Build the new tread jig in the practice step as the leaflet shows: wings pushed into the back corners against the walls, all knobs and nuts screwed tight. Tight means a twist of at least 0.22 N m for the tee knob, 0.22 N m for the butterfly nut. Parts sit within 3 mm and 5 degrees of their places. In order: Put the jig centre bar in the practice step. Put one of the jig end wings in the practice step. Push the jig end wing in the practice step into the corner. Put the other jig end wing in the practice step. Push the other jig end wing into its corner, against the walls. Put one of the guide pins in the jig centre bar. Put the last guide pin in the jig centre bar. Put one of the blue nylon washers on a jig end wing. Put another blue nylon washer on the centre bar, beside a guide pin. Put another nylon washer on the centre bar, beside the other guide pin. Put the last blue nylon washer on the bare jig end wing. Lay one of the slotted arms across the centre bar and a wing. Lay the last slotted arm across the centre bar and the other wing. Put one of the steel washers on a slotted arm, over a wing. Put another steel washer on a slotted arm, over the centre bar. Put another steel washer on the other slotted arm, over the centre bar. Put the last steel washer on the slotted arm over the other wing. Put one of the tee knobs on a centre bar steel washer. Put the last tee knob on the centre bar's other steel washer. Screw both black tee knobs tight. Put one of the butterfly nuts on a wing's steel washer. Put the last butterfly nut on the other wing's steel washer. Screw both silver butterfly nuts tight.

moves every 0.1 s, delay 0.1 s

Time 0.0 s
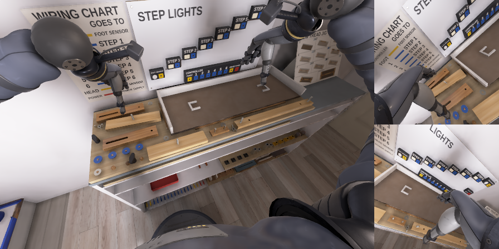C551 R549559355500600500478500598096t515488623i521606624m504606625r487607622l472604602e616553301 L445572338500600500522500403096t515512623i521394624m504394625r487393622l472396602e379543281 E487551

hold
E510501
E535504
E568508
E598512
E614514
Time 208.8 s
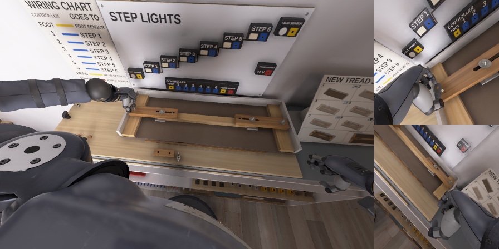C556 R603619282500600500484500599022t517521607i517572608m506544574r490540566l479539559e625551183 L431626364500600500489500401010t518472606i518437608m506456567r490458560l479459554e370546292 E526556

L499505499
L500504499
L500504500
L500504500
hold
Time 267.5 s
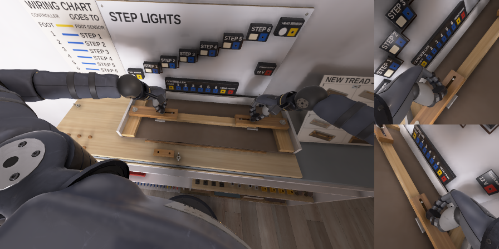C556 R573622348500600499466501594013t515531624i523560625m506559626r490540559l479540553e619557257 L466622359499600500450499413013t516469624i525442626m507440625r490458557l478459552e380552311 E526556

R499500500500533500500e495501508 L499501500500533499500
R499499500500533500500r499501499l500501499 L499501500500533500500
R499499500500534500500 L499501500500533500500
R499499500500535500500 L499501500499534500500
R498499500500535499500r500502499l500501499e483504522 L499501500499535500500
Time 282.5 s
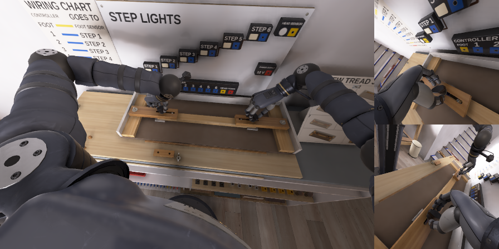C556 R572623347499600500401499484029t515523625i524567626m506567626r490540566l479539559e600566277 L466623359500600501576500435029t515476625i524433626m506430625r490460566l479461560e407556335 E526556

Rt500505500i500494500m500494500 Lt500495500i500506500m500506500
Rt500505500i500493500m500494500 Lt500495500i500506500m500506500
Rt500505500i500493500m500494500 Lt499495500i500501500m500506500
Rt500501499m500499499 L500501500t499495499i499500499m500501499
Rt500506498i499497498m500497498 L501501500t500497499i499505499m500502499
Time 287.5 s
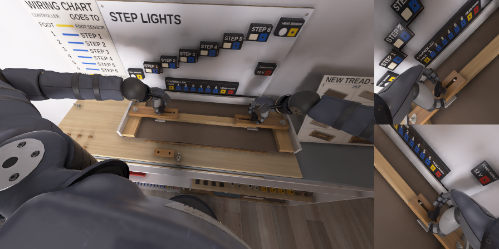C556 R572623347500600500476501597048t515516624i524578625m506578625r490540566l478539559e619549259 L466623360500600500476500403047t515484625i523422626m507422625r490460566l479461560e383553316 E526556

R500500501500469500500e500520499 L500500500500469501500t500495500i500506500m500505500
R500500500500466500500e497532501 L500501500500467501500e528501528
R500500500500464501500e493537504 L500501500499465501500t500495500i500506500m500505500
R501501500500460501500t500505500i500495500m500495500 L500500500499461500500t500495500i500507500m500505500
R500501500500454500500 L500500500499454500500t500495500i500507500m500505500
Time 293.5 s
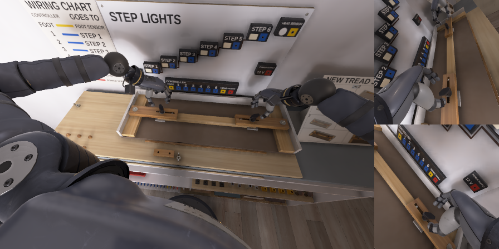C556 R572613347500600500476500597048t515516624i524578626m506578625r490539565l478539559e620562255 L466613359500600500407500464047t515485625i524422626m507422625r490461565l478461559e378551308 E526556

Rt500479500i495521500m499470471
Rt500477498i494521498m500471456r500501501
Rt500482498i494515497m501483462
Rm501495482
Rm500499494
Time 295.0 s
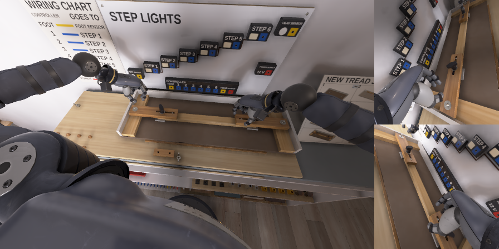C556 R548613337500600501446500584029t515517625i515579625m506543574r490540566l478539559e618561258 L438613364500600500418500442022t515471624i524435625m506433625r490460566l479461559e370552292 E526556

R454500480499482500500t500508500i500488500 L446500510500487500500t500498500i500502500m500501500r501500500l501500500e494502477
R454502480499482500500t500509500i500488500 L447500510500487500500t500492498i499505499m500505499r500500498l501500498e495503479
R455502481500482500500t500502500i500497500 L447500510500487501500t499506502i501496501m500498501r500500501l500500501e496503481
R455503480500482501500t501507498i501493498m500500499r500500499l500500499 L447500510500486501500m500499501l500500501e497502485
R455505480500482501500t500503500i500497500m500501500r500500501l501500500 L447501510500486500500e498501488
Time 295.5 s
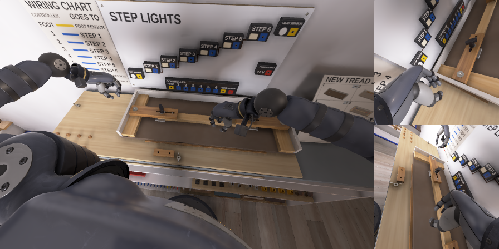C556 R524614326501600500421500561012t515527625i516565626m506543574r490540566l478539559e611563268 L409613370500600500435500424016t515468624i523437625m506436625r490460565l479461559e367554279 E526556

R455507480500482500500t500504500 L447501510500487500500t500503500i500499500e499502492
R454508480500482500500m500500501r500500501l500500501 L447502510500487501500e500503497
R454511481500482500500t500506498i500494498m500500499r500500499l500501500 L446504510500486501500
R456516481500482500500t501514496i502485495m500500497r500500497l500500498 L447506510500486500500
R460520482500484501500t500501500i500501500m500499500r499500500l501500500 L448508509500487500500
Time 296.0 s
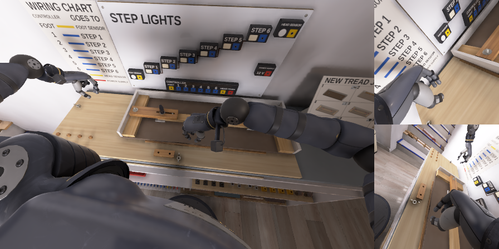C556 R499620315501600500405501531002t515534624i516558625m506544574r490540566l479539559e598567279 L380615375501600500457500410023t515472624i524435625m506434625r490460566l479461560e366556276 E526556

R470523486499488501500i499505502m500500501r500500501l500500501 L448511509500487501500
R482523491500492500500l500500501 L449514509500487501500
R491520496500496500500 L453519509501488501500
R497516499t500498500 L458523508501489501500
R500508500t500499500 L469526506500492501500
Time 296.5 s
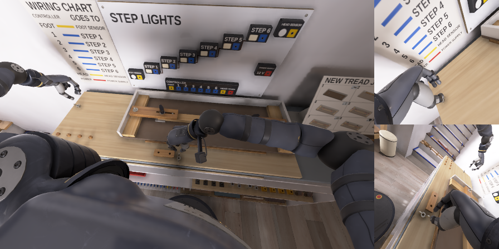C556 R487631310501600500401501515004t515534624i516560626m506544574r490540566l479539560e587575284 L353623380501600500479500402023t515472624i524435625m506434625r490460566l479461560e367556282 E526556

L481525504500495501500
L490521502500497501500
R500500499 L495515501
L499508500e501505503
hold
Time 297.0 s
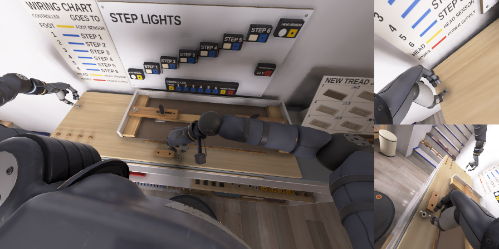C556 R487632310500600500401500515005t515533624i516560626m506544574r490540566l479539560e586576284 L345634381500600500486500401023t515472624i524435625m506434625r490460566l479461560e370557291 E526556

hold
L500500500
hold
hold
hold
hold
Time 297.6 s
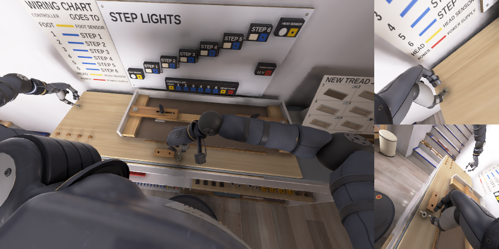C556 R487632310500600500401500515005t515533624i516560626m506544574r490540566l479539560e586576284 L345634381500600500486500401023t515472624i524435625m506434625r490460566l479461560e370558291 E526556

L501499499
R501500499
hold
hold
hold
R500505500
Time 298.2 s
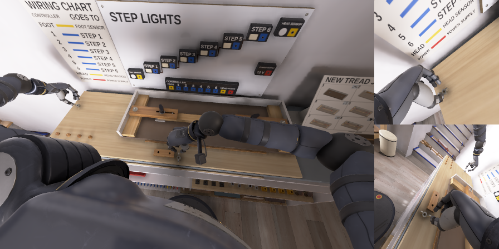C556 R487632310500600500401500515005t515533624i516560626m506544574r490540566l479539560e586576284 L345634381500600500486500401023t515472624i524435625m506434625r490460566l479461560e370558291 E526556

R501510500
R501513500
R500514500
R500511500
R500507500t500503500i501495500
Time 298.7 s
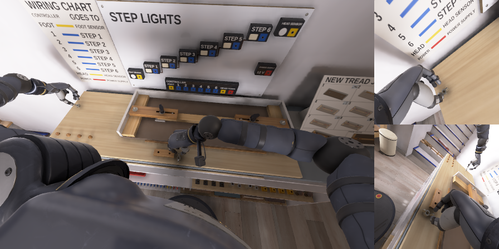C556 R487638310500600500401500515005t515533624i516560626m506544574r490540566l479539560e586579283 L345634381500600500486500401023t515472624i524435625m506434625r490460566l479461560e370558291 E526556

R500504500t500504500
Rt500504500i501494500
Rt500504500i501494499
Rt500504500
Rt500504500
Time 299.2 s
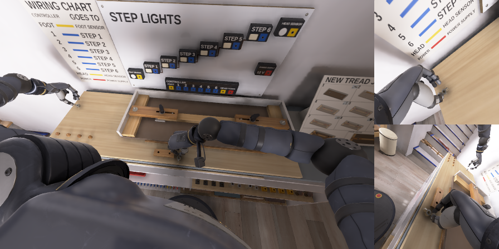C556 R487639310500600500401500515000t515537624i517554626m506544574r490540566l479539560e586580283 L345634381500600500486500401023t515472624i524435625m506434625r490460566l479461560e370558291 E526556

Rt500503499i500496499r500500499
Rt501506497i501492497m500500497r500500497l500500498
Rt501507497i501491497l501500497
Rt501508497i502491497m500500497r500500497
Rm500500497r500500497l501501497
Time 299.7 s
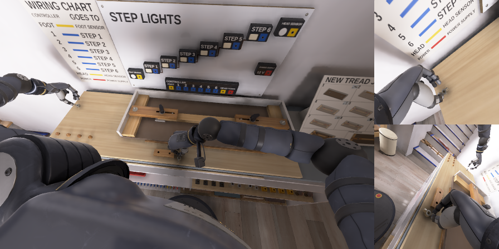C556 R487639310500600500401500515000t515538624i517552625m506544572r490540564l479539557e586580283 L345634381500600500486500401023t515472624i524435625m506434625r490460566l479461560e370558291 E526556

R501499500i501492497m500500497
R501493500m500500497r500500497l500500498
R502485500m500500497r500500497l500500498
R507478502
R515474504500501500500t501509498m500500497r500501497l500501498e514482499
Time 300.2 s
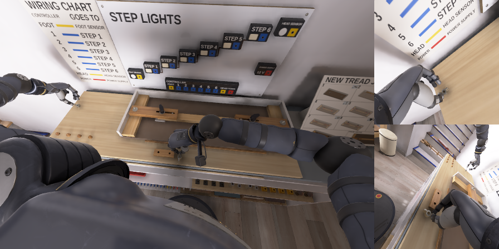C556 R488635310500600500401500515000t515538624i517552625m506544567r491540559l479540554e586578283 L345634381500600500486500401023t515472624i524435625m506434625r490460566l479461560e370558291 E526556

R528473508500502500500e524480493
R539475512500503500500m500500497r499501498l500501498e529482487
R546480514500503500500e532487481
R548485515500503500500e530490479
R550490516499504500500t501508497m500501499r500502499l500501499e528491478
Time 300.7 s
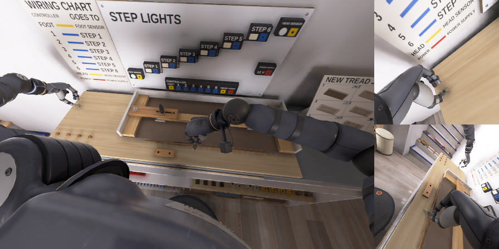C556 R506622316500600500402500519000t515538624i517552625m506544564r490541557l478541551e599569278 L345634381500600500486500401023t515472624i524435625m506434625r490460566l479461560e370557291 E526556

R550492516499504500500
R550494516500504500500
R551496516500504500500
R551497516500503500500
R551498516500503500500
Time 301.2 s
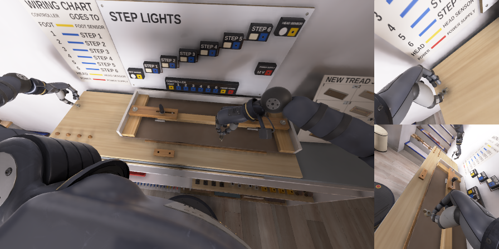C556 R533618324500600500404499527000t515538624i517552625m506545563r490543556l478542551e612566266 L345634381500600500486500401023t515472624i524435625m506434625r490460566l479461560e370557291 E526556

R551499516500504499500
R551500516500504499500e509496488
R551500516500504500500e507495491
R551500516500504500500
R551500516500504500500
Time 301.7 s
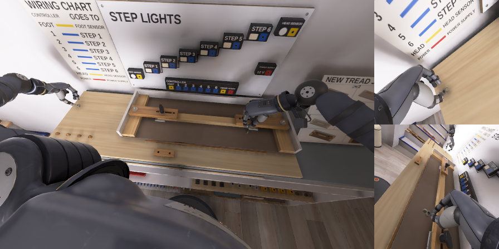C556 R561618333499600500406499533000t515538624i517552625m506545563r490543556l478542551e618566257 L345634381500600500486500401023t515472624i524435625m506434625r490460566l479461560e370558291 E526556

R550500516500504499500
R550500516500504499500
R550500516500503500500
R550500516500503500500
R547500515500504499500
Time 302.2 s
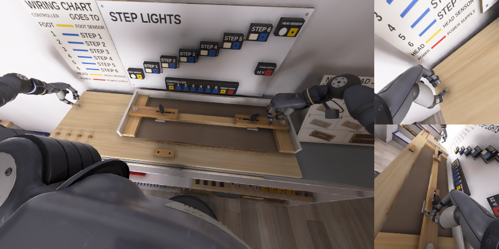C556 R588618342499600500408499539000t515538624i517552625m506545563r490543556l478542551e618566257 L345634381500600500486500401023t515472624i524435625m506434625r490460566l479461560e370558291 E526556

R539500512500503499500
R530500509500502499500
R521501507
R513502504500501499500
R506501502
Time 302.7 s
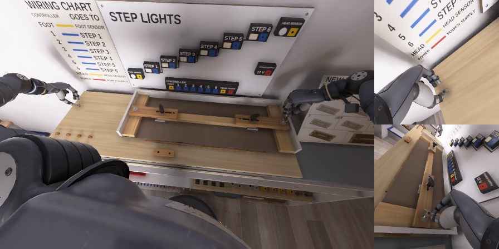C556 R606619347500600500410500543000t515538624i517552625m506545563r490543556l478542551e614565263 L345634381500600500486500401023t515472624i524435625m506434625r490460566l479461560e370558291 E526556

Re500497501
hold
hold
R502503500499500503500
R503505499499500506500
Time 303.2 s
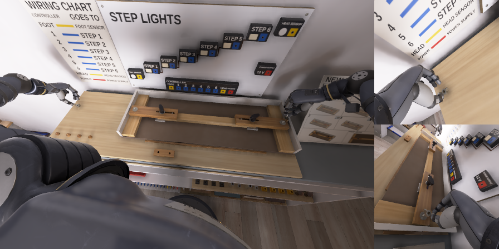C556 R607619348500600500410500544000t515538624i517552625m506545563r490543556l478542551e614565264 L345634381500600500486500401023t515472624i524435625m506434625r490460566l479461560e370558291 E526556

R501505499
R501504500500500502500
R500503500
R500504500
hold
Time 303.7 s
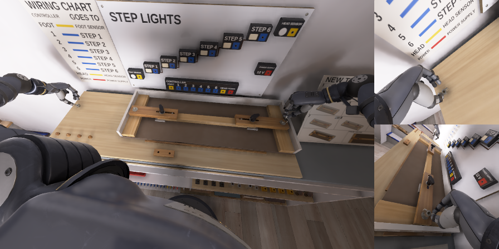C556 R607622348494600499410495544000t515538624i517552625m506545563r490543556l478542551e612567266 L345634381500600500486500401023t515472624i524435625m506434625r490460566l479461560e370558291 E526556

R500501500
hold
hold
R500501499
R500502499
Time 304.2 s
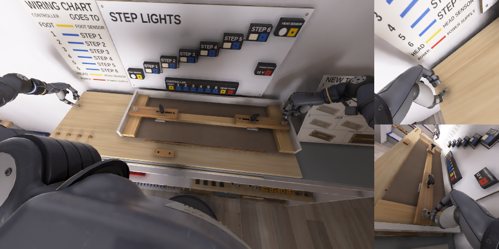C556 R607622348494600499410495544000t515538624i517552625m506545563r490543556l478542551e611567266 L345634381500600500486500401023t515472624i524435625m506434625r490460566l479461560e370558291 E526556

R500503500
R500503500t501506498i501494498
R500502500t500502499i500498499
R500501500t500499500i500501500
Rt500498500i500502500
